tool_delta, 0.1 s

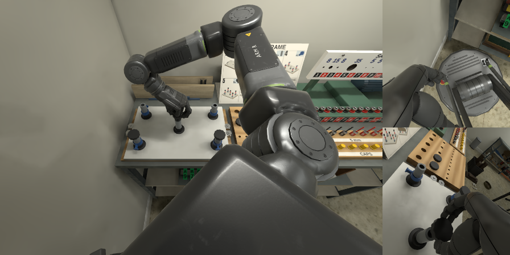R -50 444 387, 0 100 0, 99 0 -16, 38, tips 15 19 124, 24 72 125, 6 72 125, -10 42 56, -22 41 51. L -177 627 -105, 68 71 -17, 56 -66 -51, 96, tips 15 12 123, 21 -106 124, 4 -106 125, -13 -107 122, -28 -104 102. Base. Head -46 54. Camera 1417, 1 81 58, 100 -1 0

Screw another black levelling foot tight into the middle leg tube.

R504496511500500500485t502518496i499490498m500491497r500499500l501499500 L500500500500500500500 B500500500 E501499
